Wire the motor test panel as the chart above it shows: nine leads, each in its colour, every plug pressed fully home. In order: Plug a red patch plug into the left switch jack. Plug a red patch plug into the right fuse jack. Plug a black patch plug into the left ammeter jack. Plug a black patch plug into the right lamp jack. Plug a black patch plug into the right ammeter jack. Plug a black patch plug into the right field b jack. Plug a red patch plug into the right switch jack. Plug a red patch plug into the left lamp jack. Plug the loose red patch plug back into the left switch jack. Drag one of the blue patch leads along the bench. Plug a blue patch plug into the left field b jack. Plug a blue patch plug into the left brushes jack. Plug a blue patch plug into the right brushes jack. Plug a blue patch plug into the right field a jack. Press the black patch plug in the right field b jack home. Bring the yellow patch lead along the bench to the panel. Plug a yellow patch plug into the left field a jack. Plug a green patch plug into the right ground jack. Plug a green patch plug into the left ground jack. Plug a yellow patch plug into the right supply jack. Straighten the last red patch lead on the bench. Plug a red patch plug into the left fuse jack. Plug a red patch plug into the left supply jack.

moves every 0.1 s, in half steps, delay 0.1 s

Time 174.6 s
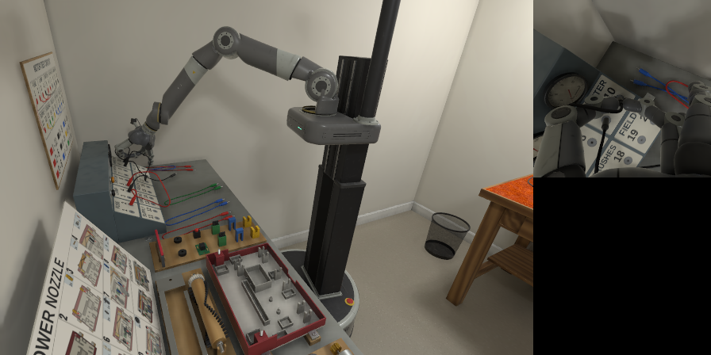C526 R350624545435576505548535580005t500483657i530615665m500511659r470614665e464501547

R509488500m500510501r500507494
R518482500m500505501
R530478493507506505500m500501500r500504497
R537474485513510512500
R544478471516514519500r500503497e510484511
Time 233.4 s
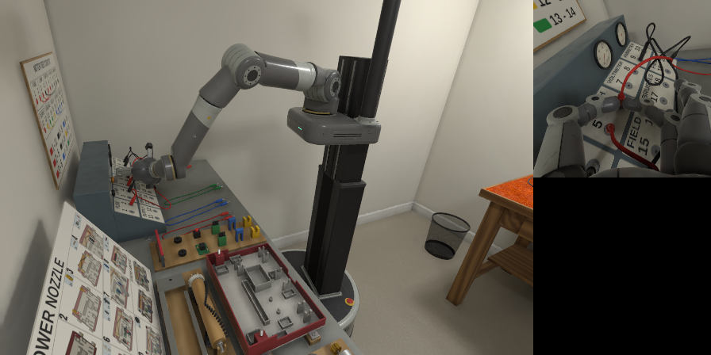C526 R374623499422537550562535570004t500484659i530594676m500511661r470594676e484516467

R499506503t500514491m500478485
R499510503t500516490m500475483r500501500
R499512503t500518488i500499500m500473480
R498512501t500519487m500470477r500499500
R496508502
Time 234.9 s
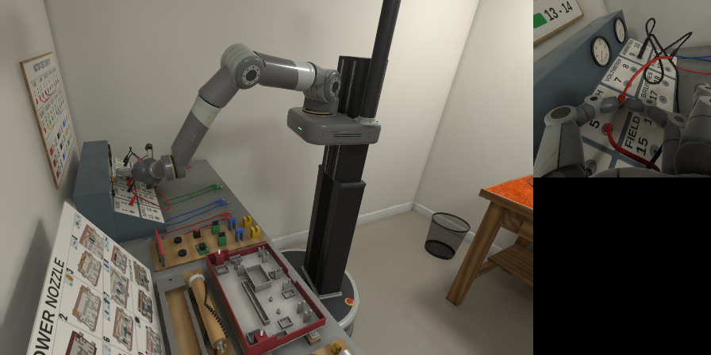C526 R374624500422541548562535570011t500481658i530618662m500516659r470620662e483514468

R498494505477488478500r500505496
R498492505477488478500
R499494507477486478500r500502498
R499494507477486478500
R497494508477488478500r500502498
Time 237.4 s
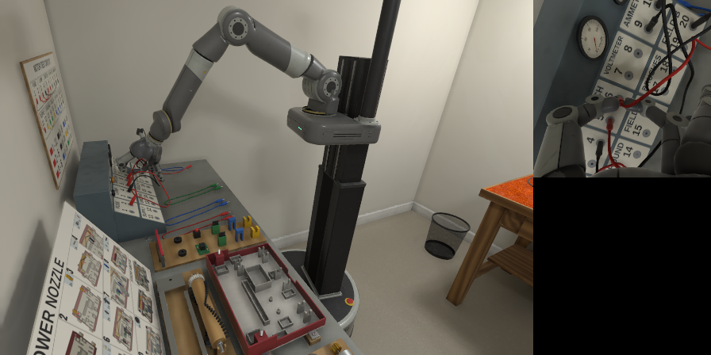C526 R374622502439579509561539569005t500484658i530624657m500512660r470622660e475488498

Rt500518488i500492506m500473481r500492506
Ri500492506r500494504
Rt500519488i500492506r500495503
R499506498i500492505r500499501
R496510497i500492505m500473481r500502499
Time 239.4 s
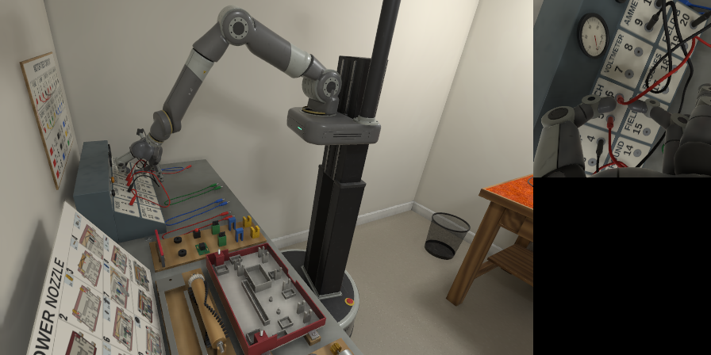C526 R375621501439579509561539570019t500478658i530623658m500520660r470619662e475487498

R516440487491500500500m500499500r500503497
R507428487485500497500r500505496
R503422487482500496500r500505496
R502422486482500496500t500501500
R500424487483500497500
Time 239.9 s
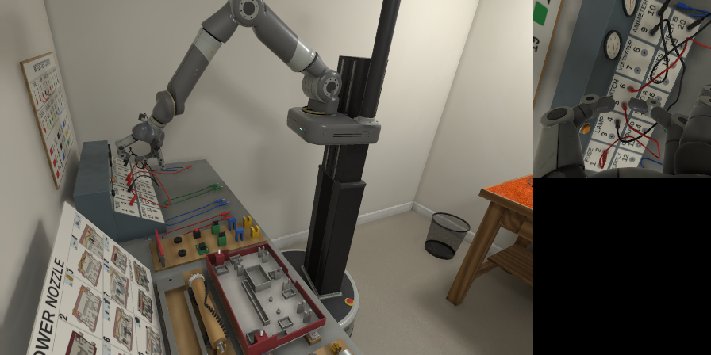C526 R378604497440580501561545565020t500477658i530625657m500520660r470624658e483473502

R502426490483500497500
R511436503481508498500
R520452512477518498500
R524474521479518498500
R524490528483514497500
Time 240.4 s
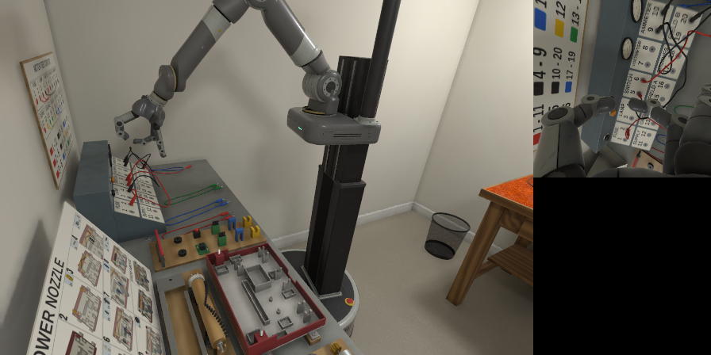C526 R381586496441580490566555551019t500478658i530625657m500520660r470624658e492461509

R522496529484514499500
R523496531484514499500
R524500535485512497500
R524502535485512497500
R524506535485512497500
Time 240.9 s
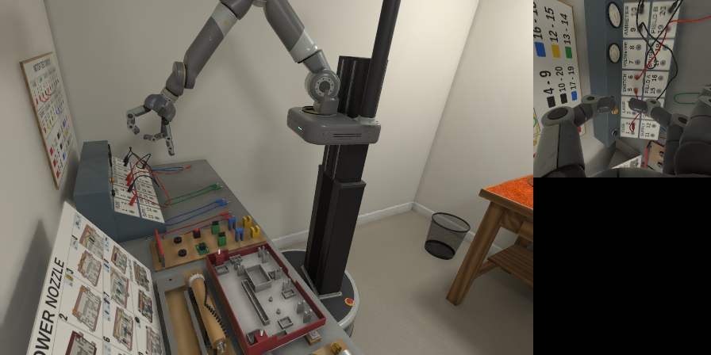C526 R388584504441579486573560533019t500478658i530625657m500520660r470624658e493456531

R529510548481514494500
R535514559479518490500
R537520569478522489500
R538528575479522486500
R536536583480522483500
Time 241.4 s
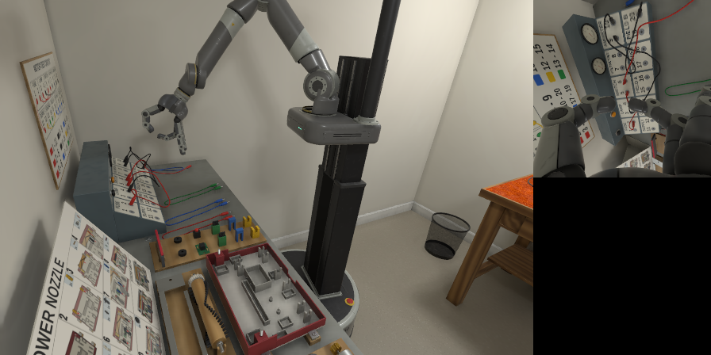C526 R396587519443581482581559509019t500478658i530625657m500520660r470624658e496457554

R532540585483522480500
R528542580488522477500e483498450
R521538572493520477500e474504446
R519540573494518476500
R516544575497518472500
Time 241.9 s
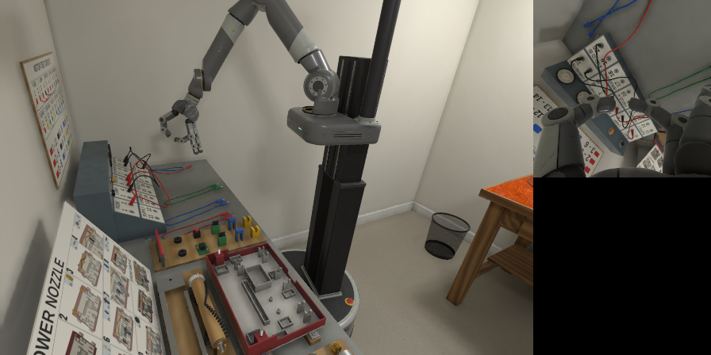C526 R405598541456588481589542483019t500478658i530625657m500520660r470623658e495458551

R512548577501520470500
R508550572502518470500
R503552572504518469500
R499554572506518468500
R497556569509516469500
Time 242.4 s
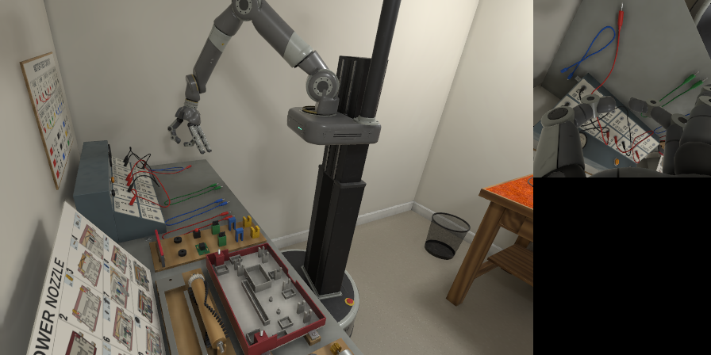C526 R409611562479597486593516466019t500478658i530625657m500520660r470623658e480470541

R493558566510516470500
R490560564510514472500
R488556556509512478500
R488550542506508486500
R490540530504504494500
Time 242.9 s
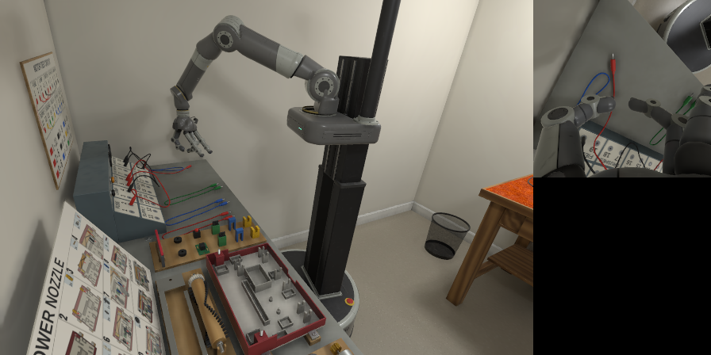C526 R407627580505600494588493454019t500478658i530625657m500520660r470623658e465495539

R494532519
R498516510
hold
R499498498
hold
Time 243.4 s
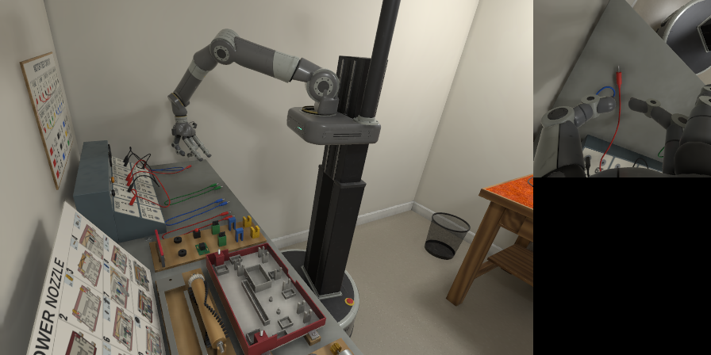C526 R406634585508600496587491452019t500478658i530625657m500520660r470623658e462504541

R501506502
R505528509500496500500e498514514
R508546516500492500500e496528522
R511554521500490500500e496534522
R511550517500492500500e496532518
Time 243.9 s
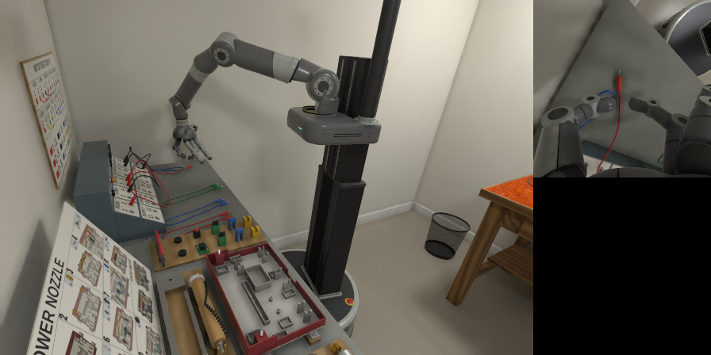C526 R407640587508600496589491455019t500478658i530625657m500520660r470623658e462508544

R506540508e498524510
R501530502
R500522500
R500516500
R500512500
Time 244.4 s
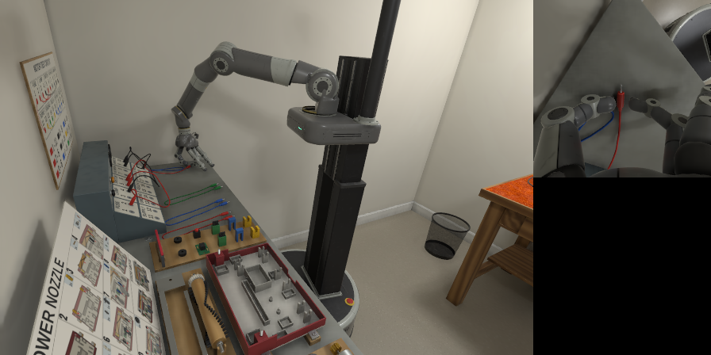C526 R408650589508600496590491458019t500478658i530625657m500520660r470623658e461515547

R500508500
hold
Rt500499501
hold
Rt500503501m500495500
hold
Rt500504501m500495500
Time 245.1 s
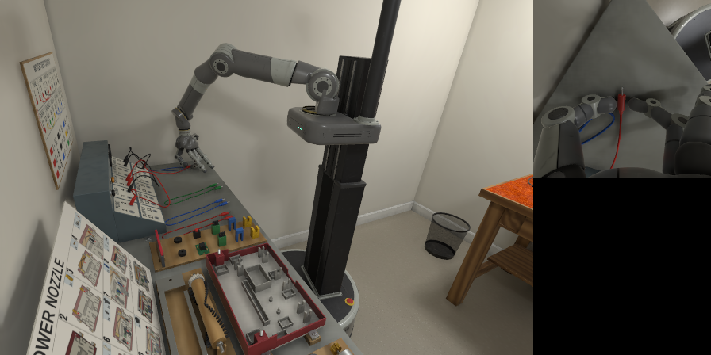C526 R408652589508600497590492458017t500479657i530625657m500519660r470623658e460516547

Rt500503501m500495500
Rt500503501m500495500
Rt500503501m500495500
Rt500499500m500498499r500501499
Rt500500499i500497502m500496497r500499501
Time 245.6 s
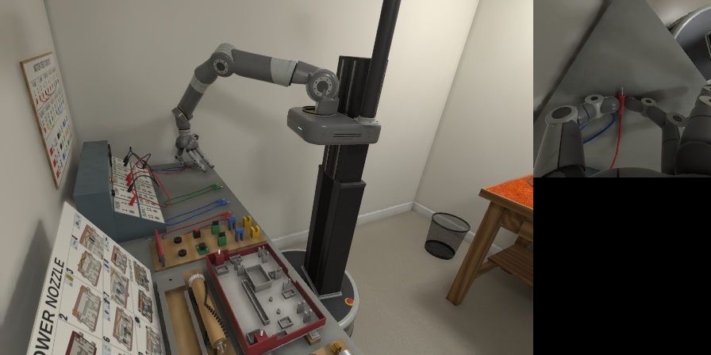C526 R408652589508600497590492458007t500483658i530625657m500513661r470623658e460516547

R503502496i500493506m500495496r500495504
R501494497t500502499i500492507m500494497r500492506
R502486499i500492506m500496498r500492507
R500478500t500503499i500492506m500497499r500492506
R500476500i500493505r500492505
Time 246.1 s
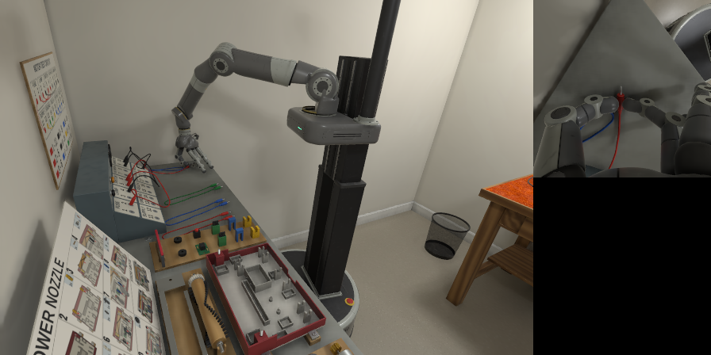C526 R408650589508600496590491458005t500483657i530617663m500510659r470616664e461515547

R500474500i500492505m500497499r500493504
R500474500t500503499i500492505r500494504
Rr500493504
Rt500504499i500494503r500493504
Rm500496499r500496502
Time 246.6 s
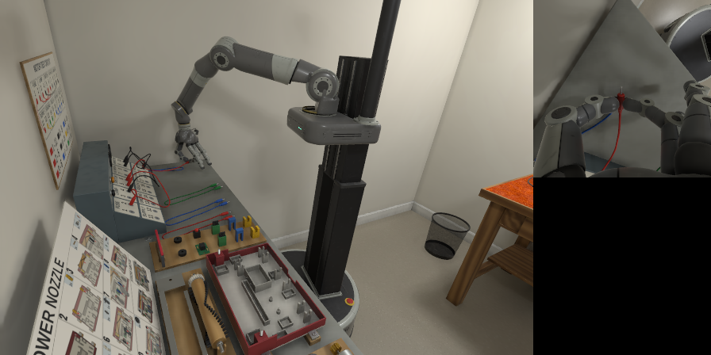C526 R408644589508600496590491458005t500483657i530606671m500511660r470606671e461510546

Ri500496502r500497501
R504492500t500504497i500498501m500494497
R518476495t500506496i500497502m500491495r500497501
R533462490i500496502r500497502
R553458480504502500500t500507496i500495502m500490495r500496502
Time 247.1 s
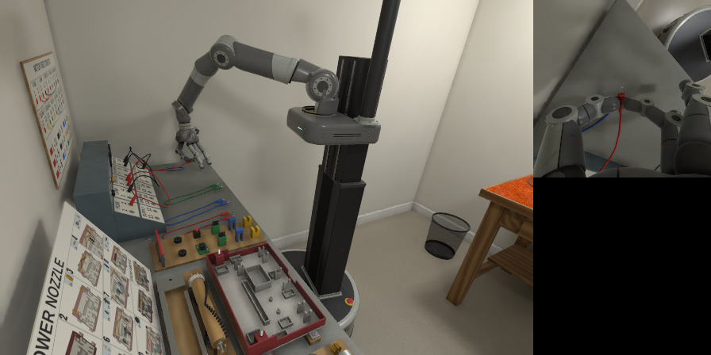C526 R409642589508600496590491458004t500484658i530601673m500511660r470600674e462507545

R563464465509508500500
R560484447513514500500i500497501r500497501
R549508434512516496500e505482417
R531534433498516492500e492518446
R510550441487514491500e485540488
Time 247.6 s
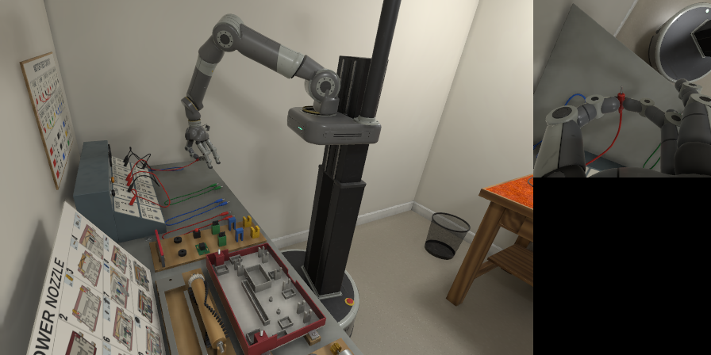C526 R424636577507600504586496449004t500484658i530595676m500511660r470595676e466493530

R500556460483512493500
R497548477484508495500
R498534487
R498522496
R500516500
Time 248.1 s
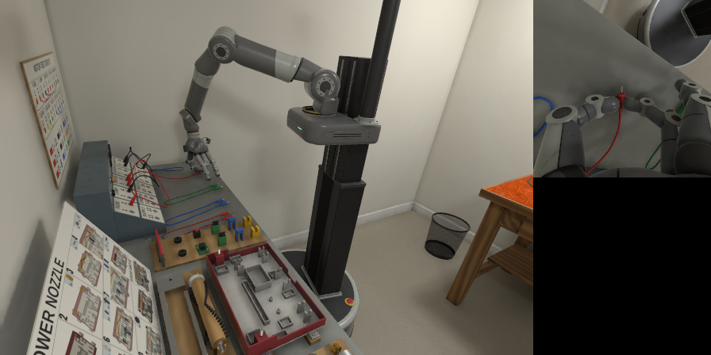C526 R426649567513599491580484443004t500484658i530595676m500511660r470595676e462503531

R500510500
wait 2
Rt500505497m500494497
Rt500501499m500498499
Rt500499500m500501500
Rt500497500m500502500
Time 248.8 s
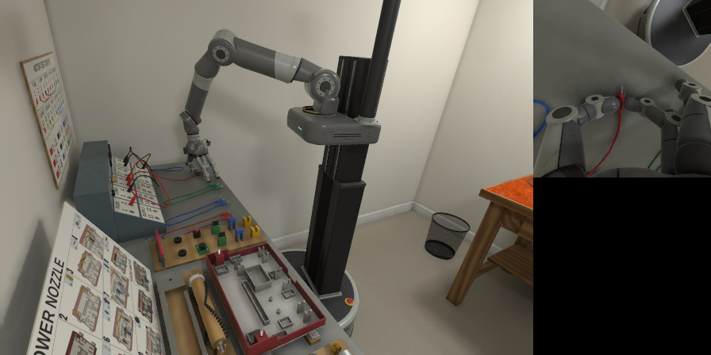C526 R425651567513599491580485443004t500484658i530595676m500511660r470595676e462505532

Rt500496500m500504500
Rt500494500i500504498m500507500r500504498
Rt500493500i500515492m500508500r500515492
Ri500517491m500506500r500517491
Rt500495501i500520487m500503500r500521487
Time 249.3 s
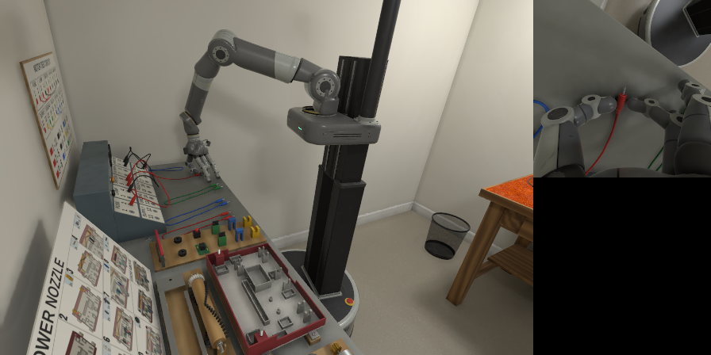C526 R426651567513599491581485443017t500478657i530603672m500519660r470603672e462505532

Rt500496501i500516489r500516488
R500498500i500512491r500512491
R500488500i500507494r500507494
R498476501t500499501i500503497
R496464505t500503500r500501499
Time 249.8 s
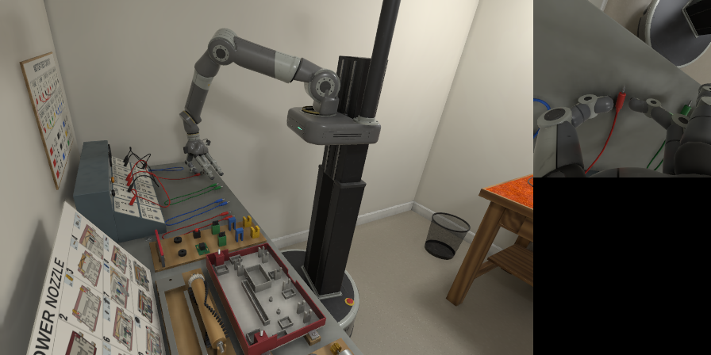C526 R426649567513599491581485443023t500474658i530623658m500520660r470623658e462504531

R488452508502500504500
R477432516508500512500
R472424521513496516500t500502500
R480438513508484507500
R489460505504472495500
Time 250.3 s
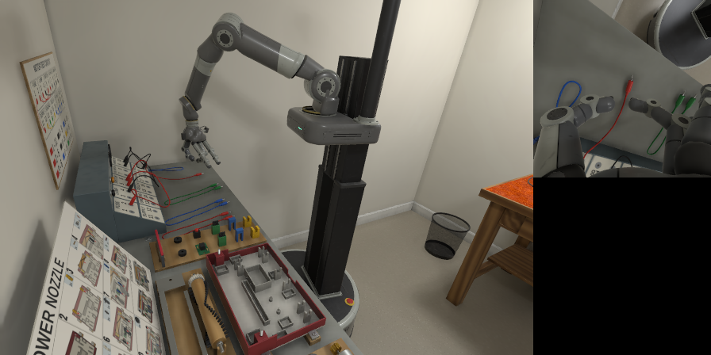C526 R420633571504600497583495445020t500477658i530624657m500520660r470624657e466492528

R494474501502466490500
R496478497502464490500
R501480493500464491500
R503484492499466489500
R501486493500466487500e500500500
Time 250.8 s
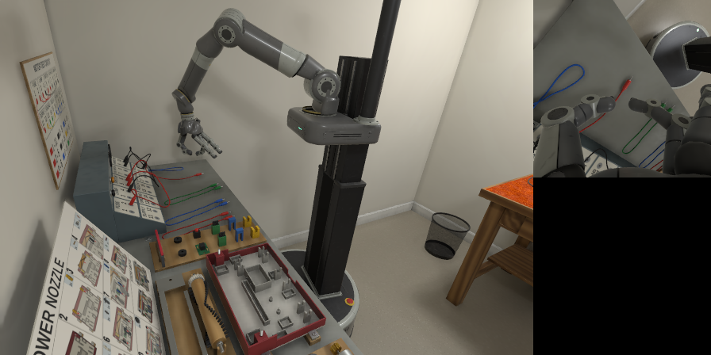C526 R420626570512599501596488475020t500477658i530624657m500520660r470624657e468489526

R503488492500466487500
R503490492499466489500
R504492491498466487500
R504492491498466487500
R504492491496466488500
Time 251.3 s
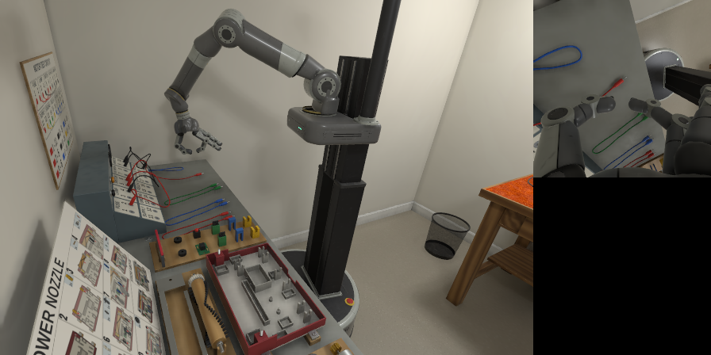C526 R421623568523597507597477508020t500477658i530624657m500520660r470624657e468489526

R505494493496468488500
R505494493496468488500
R504496491496466488500
R503496492496466488500
R503496492495466487500
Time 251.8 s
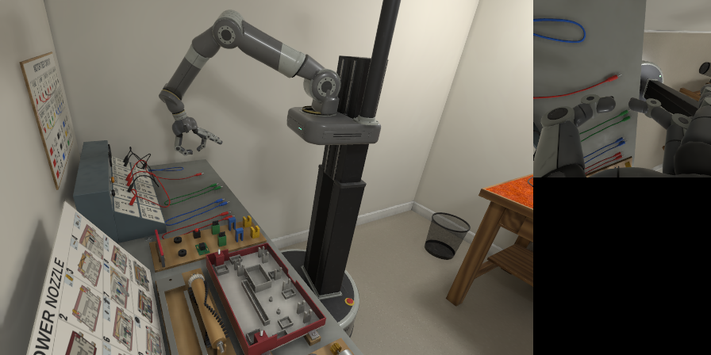C526 R422621566530595512586467540020t500477658i530624657m500520660r470624657e467490524

R504496494496466488500
R505498493496466488500
R505500493495466489500
R504500494495466489500
R503500496495466491500
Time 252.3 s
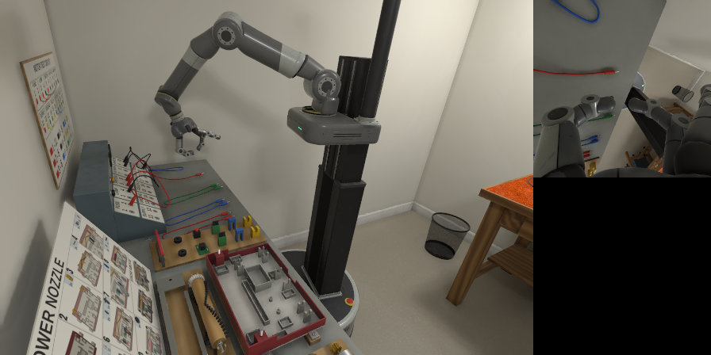C526 R423620564535592519564462567020t500477658i530624657m500520660r470624657e467491523

R502500495494466492500
R504500495494466492500
R504500498495466491500
R503500496494466492500
R500502496495466494500e505492504
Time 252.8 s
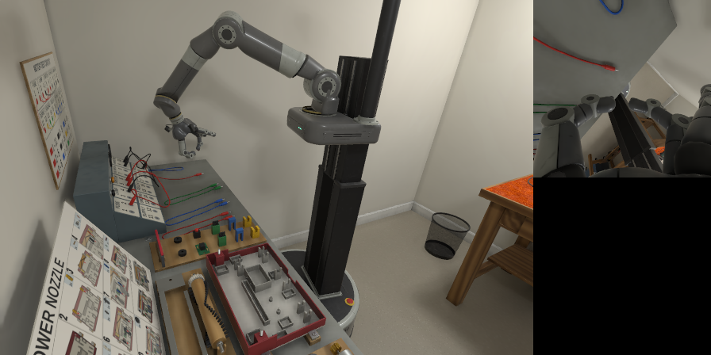C526 R424620563535590526534462586020t500477658i530624657m500520660r470624657e467491522

R501502497495466494500
R502502499495466494500
R502502499495466494500
R501504497495464494500
R502504499495464494500
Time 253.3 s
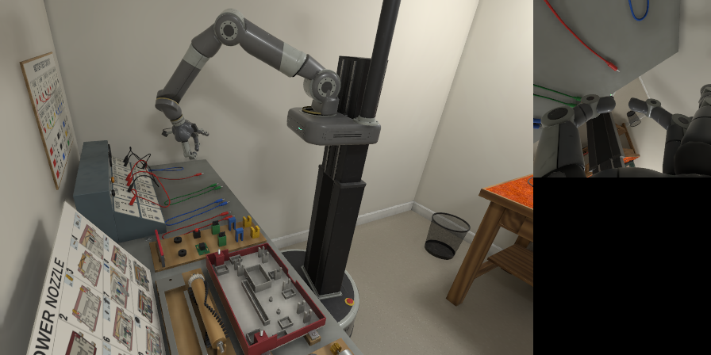C526 R424621563531589532501466594020t500477658i530624657m500520660r470624657e469488522

R500504500495466494500
R500504500495466494500
R500506500495466494500
R498506501495464494500
R499506503495464494500
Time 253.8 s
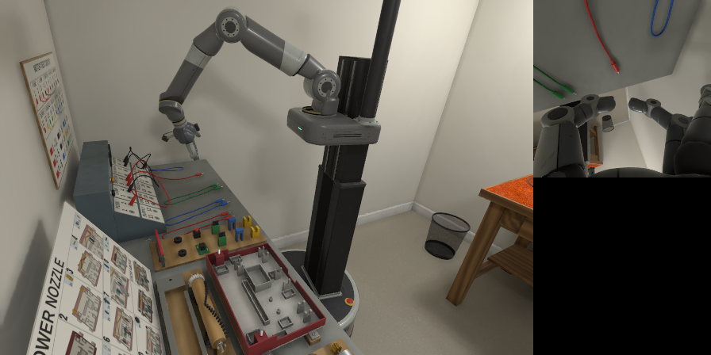C526 R424622563525589537467472590020t500477658i530624657m500520660r470624657e470486522

R499508503496466493500
R499508503496466493500
R499508503496466493500
R497508504496466493500
R497510504496466493500
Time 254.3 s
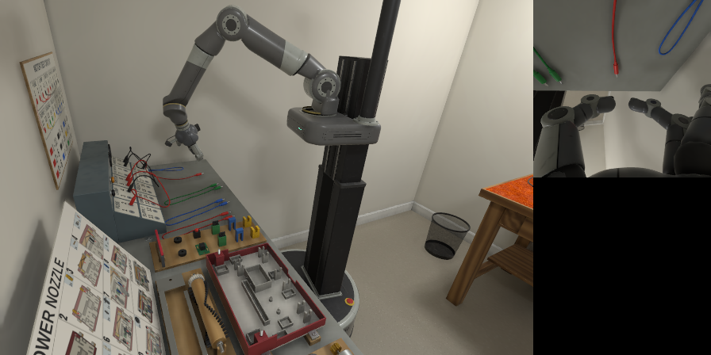C526 R424625564518590541436479574020t500477658i530624657m500520660r470624657e470485523

R497510504497472495500
R497510504500478496500
R500514504500484496500
R499516503499490498500
R499510503
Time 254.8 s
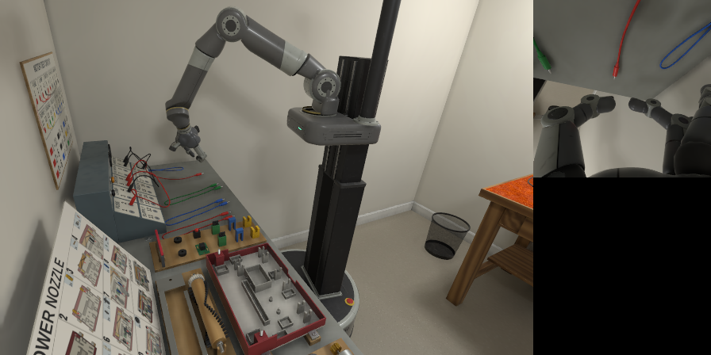C526 R423628565513589543420484558020t500477658i530624657m500520660r470624657e470486523

hold
hold
R500522500509510491500
R499544503516520483500
R496552502520522481500
